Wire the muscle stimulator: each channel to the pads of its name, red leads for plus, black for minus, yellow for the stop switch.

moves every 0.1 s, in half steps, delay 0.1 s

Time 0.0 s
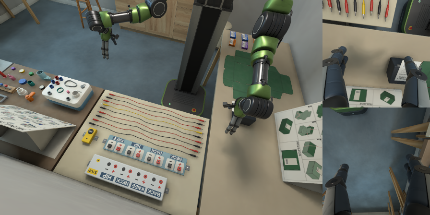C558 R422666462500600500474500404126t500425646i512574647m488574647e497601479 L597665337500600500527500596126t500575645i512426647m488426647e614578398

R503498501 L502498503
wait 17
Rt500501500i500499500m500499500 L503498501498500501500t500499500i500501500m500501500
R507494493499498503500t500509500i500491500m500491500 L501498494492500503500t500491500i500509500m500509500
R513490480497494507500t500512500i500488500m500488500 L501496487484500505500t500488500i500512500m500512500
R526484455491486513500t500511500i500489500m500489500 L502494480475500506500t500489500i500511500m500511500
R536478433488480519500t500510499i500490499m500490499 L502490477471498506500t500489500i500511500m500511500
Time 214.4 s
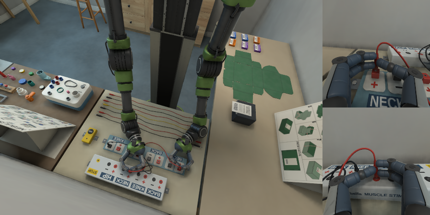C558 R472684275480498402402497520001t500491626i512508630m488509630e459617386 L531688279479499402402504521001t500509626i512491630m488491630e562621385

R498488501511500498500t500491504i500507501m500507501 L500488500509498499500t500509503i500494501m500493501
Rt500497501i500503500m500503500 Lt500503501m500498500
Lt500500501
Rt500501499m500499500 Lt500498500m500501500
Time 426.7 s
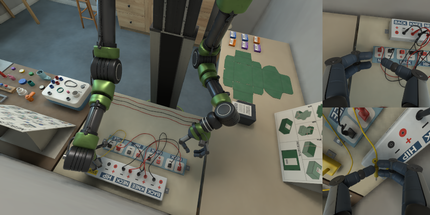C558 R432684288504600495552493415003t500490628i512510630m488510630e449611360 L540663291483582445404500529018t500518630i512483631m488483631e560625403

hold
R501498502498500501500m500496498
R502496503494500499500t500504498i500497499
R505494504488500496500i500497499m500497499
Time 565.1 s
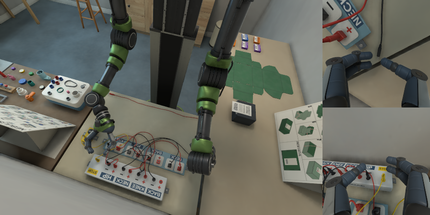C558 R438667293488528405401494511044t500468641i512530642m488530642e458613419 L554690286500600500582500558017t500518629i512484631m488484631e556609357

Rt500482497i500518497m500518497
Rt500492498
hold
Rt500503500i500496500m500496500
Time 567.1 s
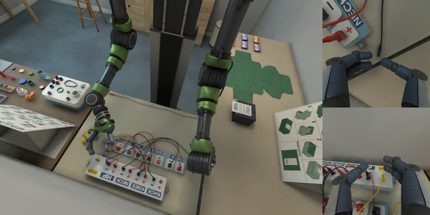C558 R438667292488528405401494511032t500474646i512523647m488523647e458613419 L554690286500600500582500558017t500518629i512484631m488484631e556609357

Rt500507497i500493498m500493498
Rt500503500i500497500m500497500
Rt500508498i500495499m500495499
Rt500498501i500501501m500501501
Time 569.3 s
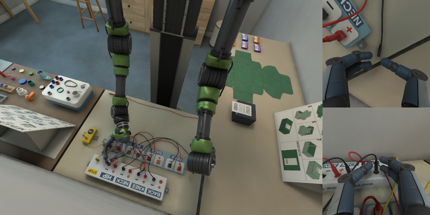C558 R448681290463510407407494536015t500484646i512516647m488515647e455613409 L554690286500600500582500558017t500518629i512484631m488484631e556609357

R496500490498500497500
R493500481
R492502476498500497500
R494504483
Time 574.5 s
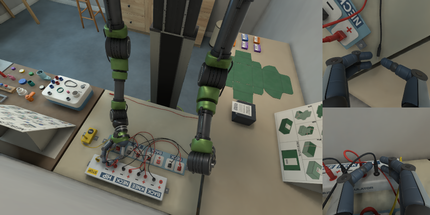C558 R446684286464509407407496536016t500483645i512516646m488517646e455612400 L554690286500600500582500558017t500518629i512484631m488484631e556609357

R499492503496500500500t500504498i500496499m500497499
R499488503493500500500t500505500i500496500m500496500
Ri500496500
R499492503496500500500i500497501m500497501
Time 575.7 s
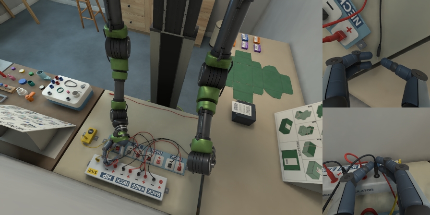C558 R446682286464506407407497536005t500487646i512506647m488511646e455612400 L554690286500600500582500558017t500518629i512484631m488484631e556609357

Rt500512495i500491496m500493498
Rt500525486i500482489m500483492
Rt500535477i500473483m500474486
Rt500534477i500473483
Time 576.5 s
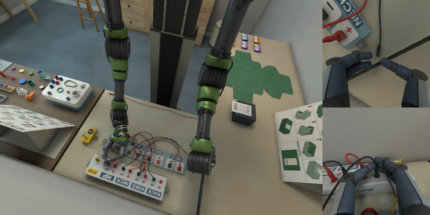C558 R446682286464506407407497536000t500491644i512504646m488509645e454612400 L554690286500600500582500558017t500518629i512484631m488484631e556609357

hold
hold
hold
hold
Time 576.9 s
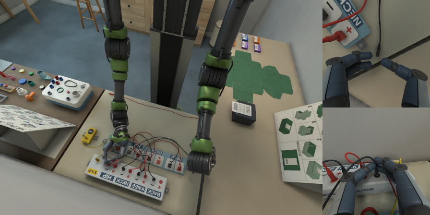C558 R446683286464505407407497536000t500491644i512504646m488509645e454612398 L554690286500600500582500558017t500518629i512484631m488484631e556609357

hold
R499510506
R499514506
R497516507
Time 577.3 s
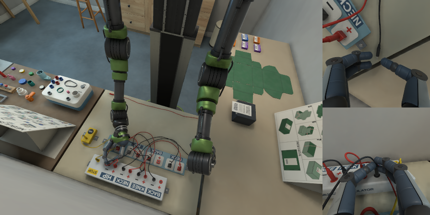C558 R446683286464505407407497536000t500491644i512504646m488509645e454612398 L554690286500600500582500558017t500518629i512484631m488484631e556609357

R498516508
R498514508
hold
hold
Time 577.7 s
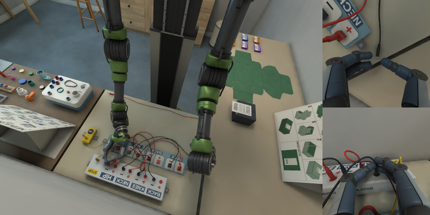C558 R446684286464505407407498536000t500491644i512504646m488509645e454611396 L555690286500600500582500558017t500518629i512484631m488484631e556609357

hold
R499506506
R499502503t500531480i500474484
R501500502t500523487i500482489m500482491
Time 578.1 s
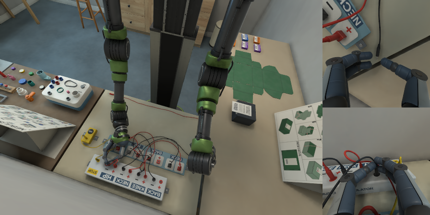C558 R446684286464505407407498536000t500491644i512504646m488509645e454611396 L555690286500600500582500558017t500518629i512484631m488484631e556609357

Rt500507497i500498497m500495498
R500498504t500495502i500510500m500505501
Rt500493502i500511500m500506501
R500498504t500492502i500510500m500506501
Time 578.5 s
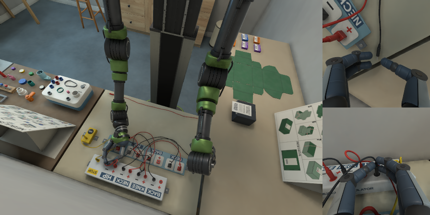C558 R446684286464506407407497536004t500489645i512509646m488512646e454612397 L554690286500600500582500558017t500518629i512484631m488484631e556609357

Rt500493501i500505500
Rm500504501
Ri500499500
Rt500501500m500501500
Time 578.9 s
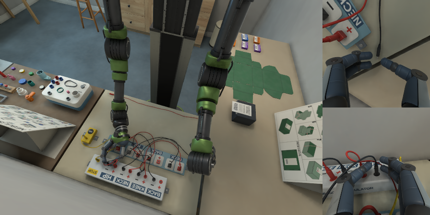C558 R446684286464506407407497536018t500481646i512516646m488516647e454612398 L554690286500600500582500558017t500518629i512484631m488484631e556609357

Rt500505499i500498500m500497499
Rt500509497i500495499m500493498
Rt500503499i500498500m500497499
Rt500505498i500496499m500495499
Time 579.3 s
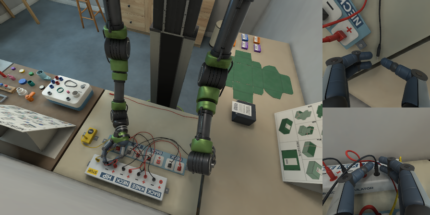C558 R446684287464506407407497536009t500487644i512513646m488513646e454612398 L554690286500600500582500558017t500518629i512484631m488484631e556609357

Ri500497499
R501488516497500499500t500501500i500499500m500498500
R501472532491500501500t500497502i500502501m500502501
R488450548486502500500
R467430553481504496500t500496501i500504501m500505501
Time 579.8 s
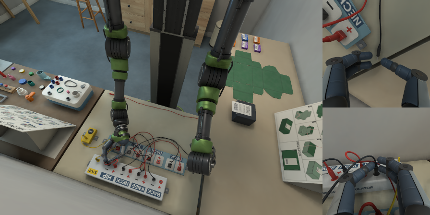C558 R447682288464505407407498536006t500488644i512511646m488511646e455612401 L554690286500600500582500558017t500518629i512484631m488484631e556609357

R449422553482500490500
R438424548485496483500m500502500
R433442544496488479500
R434464541507482477500
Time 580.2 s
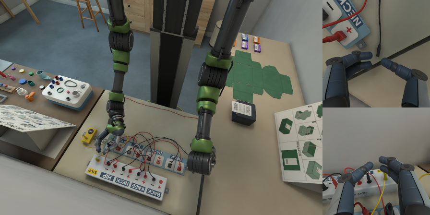C558 R440670297464497407407506536013t500484645i512515647m488515647e456613417 L554690286500600500582500558017t500518629i512484631m488484631e556609357

R438482541518478477500
R443492538527480479500
R448494537533482484500
R451496535538484488500
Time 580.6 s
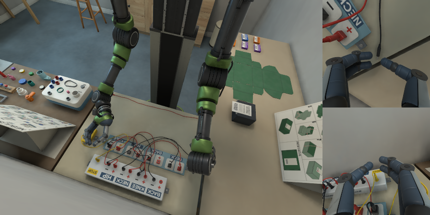C558 R429665304475509404405517526014t500484645i512515647m488515646e461612423 L554690286500600500582500558017t500518629i512484631m488484631e556609357

R455496533540486492500
R457496529542488495500
R467496537543490497500
R481496549544494498500
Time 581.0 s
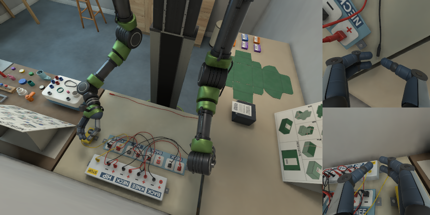C558 R422665309484529406404518522014t500484645i512515647m488515646e464612423 L554690286500600500582500558017t500518629i512484631m488484631e556609357

R496498566545496500500
R509498579545500500500
R514498583545502500500
R518498581545502500500
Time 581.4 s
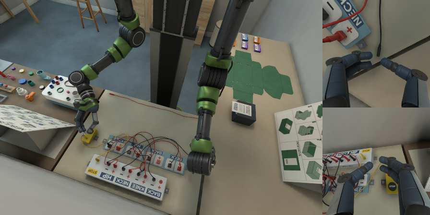C558 R419665319488555418403512522014t500484645i512515647m488515646e469611426 L554690286500600500582500558017t500518629i512484631m488484631e556609357

R517500577543504501500
R516500575543504501500
R513500563536504501500
R508498540523502502500
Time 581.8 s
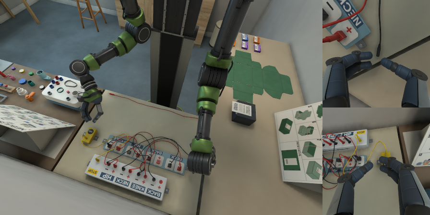C558 R422666333487575435404506527014t500484645i512515647m488515646e476609431 L554690286500600500582500558017t500518629i512484631m488484631e556609357

R504498518
R503500505503500501500
R501500502
hold
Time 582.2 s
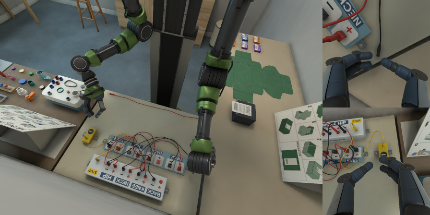C558 R423666338485581443404502528014t500484645i512515647m488515646e477608433 L554690286500600500582500558017t500518629i512484631m488484631e556609357

hold
R502500499498500501500
R503500498
hold
hold
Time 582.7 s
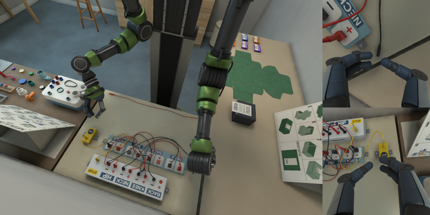C558 R424666338485581443404502528014t500484645i512515647m488515646e477608433 L554690286500600500582500558017t500518629i512484631m488484631e556609357

hold
Rt500499500
Rt500491503i500509503m500509503
Rt500476505i500527505m500525505
Rt500458505i500539504m500547503
Rt500452498i500540500m500548498
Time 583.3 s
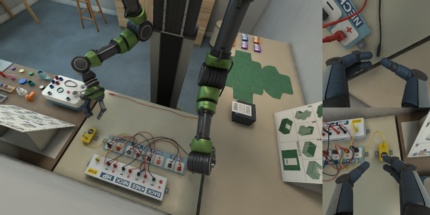C558 R424666338485581443404502528042t500470649i512530651m488529651e477608434 L554690286500600500582500558017t500518629i512484631m488484631e556609357

Rt500464495i500535495
Rt500479494i500524494m500519495
Rt500491497i500514496
hold
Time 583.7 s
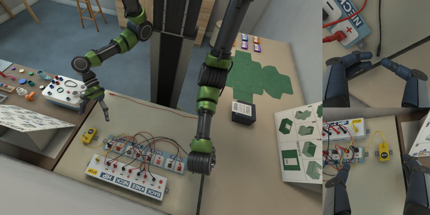C558 R424666338485581443404502528126t500427646i512570648m488571648e477608434 L554690286500600500582500558017t500518629i512484631m488484631e556609357

L499504503
Ri500501500m500501500 L501532509500504500500
L500560514500506500500
L500562514500506500500
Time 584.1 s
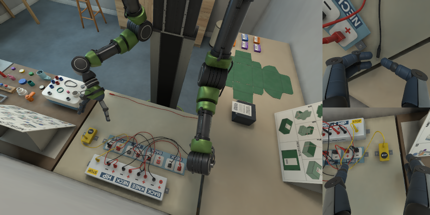C558 R424666338485581443404502528126t500425645i512574647m488573647e477608434 L554692286500600500582500557017t500518629i512484631m488484631e556609357

L501546509
L500532504
L499528503
L500522500
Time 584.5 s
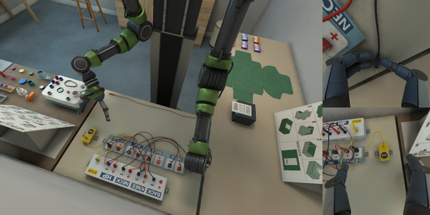C558 R424666338485581443404502528126t500425645i512574647m488574647e477608434 L555701288500600500583500555016t500517629i512484631m488484631e556609355

L498520501t500497501i500505500m500505500
L500520500
hold
Lt500498502i500504501m500504501
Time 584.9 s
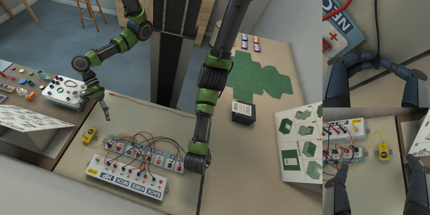C558 R424666338485580442404502528126t500425645i512574647m488574647e477608433 L554702287501600499583500555011t500515627i512487630m488487630e555608353

Lt500498503i500504501m500504501
Lm500504501
Lt500503503i500504501m500501501
L503520505t500502502i500500501
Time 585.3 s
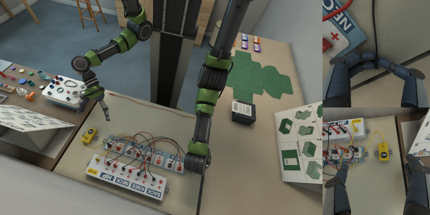C558 R424666338485580442404502528126t500425645i512574647m488574647e477608433 L554702287500600499583500555005t500512627i512489630m488491630e555608353

Lt500500501i500501500m500501500
Lt500498500i500502499m500502499
Lt500497500i500503499m500503499
L503514505m500503499
L503510505t500497500
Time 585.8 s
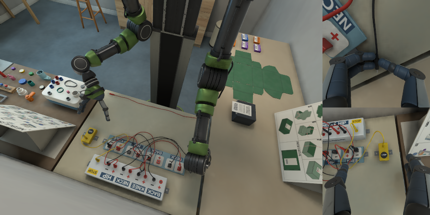C558 R424666338485580442404502528126t500425645i512574647m488574647e477608433 L554702287500600499583501555004t500512627i512490629m488491629e555608353

L503508505
L503506505
L503504505
L503502505
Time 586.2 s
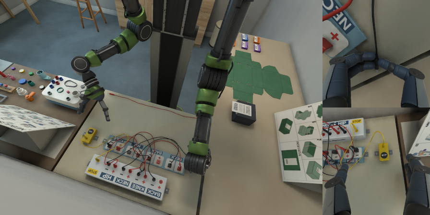C558 R424666338485580443404502528126t500425645i512574647m488574647e477608433 L554702287500600499583501555004t500512627i512490629m488491630e556608354

hold
L503498505
L503492505
L502482503i500504499m500504498
L501464502t500497499
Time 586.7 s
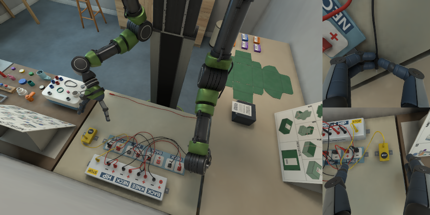C558 R424666338485581443404502528126t500425645i512574647m488574647e477608434 L554702287500600500583500555004t500512628i512490630m488491630e556609354

L499454503
L499464503t500496498m500504498
L499480503
hold
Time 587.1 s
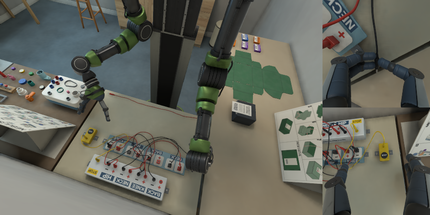C558 R424666338485581443404502528126t500425645i512574647m488574647e477608434 L554695288500600500583500555004t500512628i512491630m488491630e556610357

hold
hold
L498496501495500503500t500491495i500507496m500508496
L495490503489500505500t500484489i500513492m500514492
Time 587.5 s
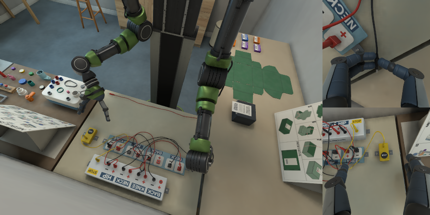C558 R424666338485581443404502528126t500425645i512574647m488574647e477608434 L554695288500600500583500555003t500512628i512491630m488491630e556610358

L492484505476500508500t500482486i500516490m500516490
L486476508468498509500t500485489i500514491m500515491
L482470509460498511500t500485489
L479466508457498515500i500515490m500516490
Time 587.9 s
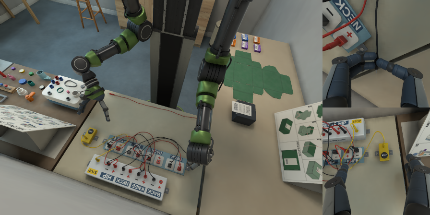C558 R424666338485581443404502528126t500425645i512574647m488574647e477608434 L553692288496599486583511555000t500509626i512492630m488492630e558611365

L478464509457496518500t500484488
L475462509458496519500
L468464513459496521500i500516489m500517489
L458468517460498523500
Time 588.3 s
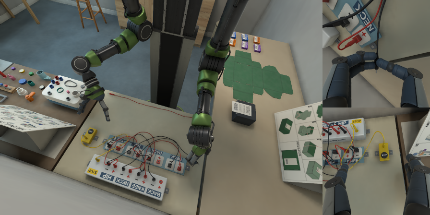C558 R424666338485581443404502528126t500425645i512574647m488574647e477608434 L548686288487591462580533551000t500509626i512492630m488492630e561613381

L449474520461498524500
L443478522465498527500
L441480523467496530500
L439480524468496532500
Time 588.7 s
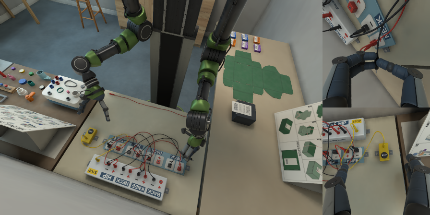C558 R424666338485581443404502528126t500425645i512574647m488574647e477608433 L539681291475578442572554542000t500509626i512492630m488492630e566612395

L438480525470496535500
L438480525473496536500
L438480525477496538500
L438480525479496539500
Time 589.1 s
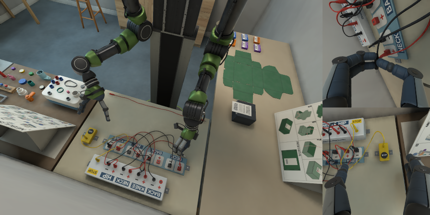C558 R424666338485580443404502528126t500425645i512574647m488574647e477608433 L528677295463561430558574533000t500509626i512492630m488492630e571610404

L438480525481496541500
L437480523483494541500
L438482525486494542500
L437480523487494543500
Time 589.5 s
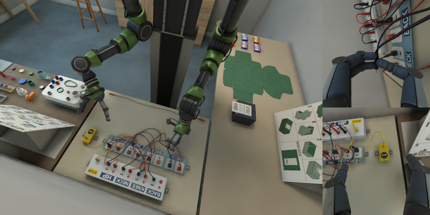C558 R424666338485580443404502528126t500425645i512574647m488574647e477608433 L517673298453542422538589526000t500509626i512492630m488492630e576608409

L438480525490496544500
L438480525493496545500
L438482525495496545500
L441482523496498543500
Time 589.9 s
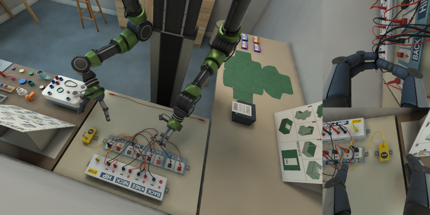C558 R424666338485580443404502528126t500425645i512574647m488574647e477608433 L507670302448527419516596522000t500509626i512492630m488492630e580607409

L460488516497498530500
L479492508
hold
hold
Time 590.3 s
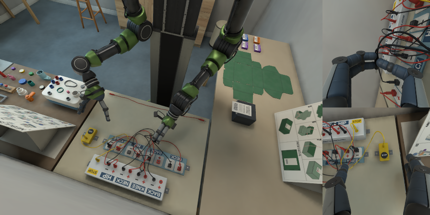C558 R424666338485580443404502528126t500425645i512574647m488574647e477608433 L499668305445515418496598521000t500509626i512492630m488492630e583607407

hold
L483496506500498514500
L466494510502496529500
L453496508504494540500
L454498505505492542500
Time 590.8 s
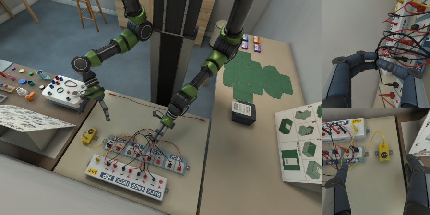C558 R424666338485580443404502528126t500425645i512574647m488574647e477608433 L497667305445511417489597521000t500509626i512492630m488492630e583608405

L456500502506490543500
L458502500508488542500
L458502500510488543500
L455502500510490543500
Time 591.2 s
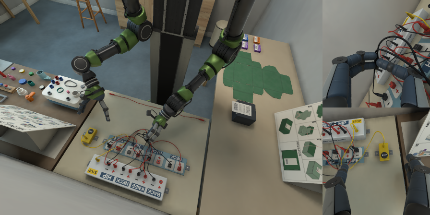C558 R424666338485581443404502528126t500425645i512574647m488574647e477608433 L490667306449501414463590523000t500509626i512492630m488492630e581609400

L458502500510490543500
L458502500511492540500
L458502500511492540500
L456502502514494541500
